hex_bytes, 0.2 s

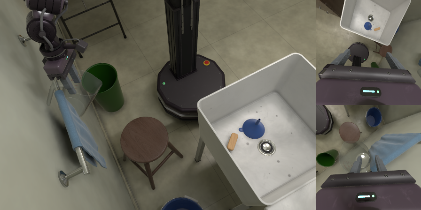R -329 626 412, 5 97 -24, -4 -23 -97, 40. L 340 529 683, -1 98 -20, -72 -14 -67, 110. Camera 1823, -9 88 46, 99 10 0

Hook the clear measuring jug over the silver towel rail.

9467576EF800800800A227FC7F37FC800800800000
